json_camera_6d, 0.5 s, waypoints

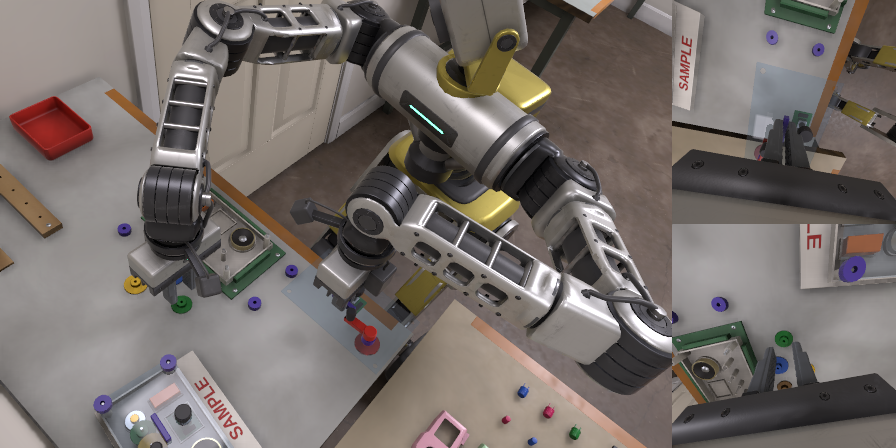R -223 91 753, -19 59 79, -63 54 -56, 24. L 11 101 721, -18 59 78, 63 -54 56, 6. Base. Camera 737, 18 -59 -78
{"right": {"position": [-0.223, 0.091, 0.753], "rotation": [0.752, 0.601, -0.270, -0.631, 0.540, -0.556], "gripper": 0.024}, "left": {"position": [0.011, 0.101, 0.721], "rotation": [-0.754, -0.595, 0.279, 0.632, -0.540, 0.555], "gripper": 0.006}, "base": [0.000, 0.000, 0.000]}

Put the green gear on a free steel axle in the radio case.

{"right": {"position": [-0.230, 0.113, 0.781], "rotation": [0.753, 0.599, -0.273, -0.631, 0.538, -0.560], "gripper": 0.024}, "left": {"position": [0.011, 0.101, 0.721], "rotation": [-0.754, -0.595, 0.279, 0.632, -0.540, 0.555], "gripper": 0.000}, "base": [0.000, 0.000, 0.000]}
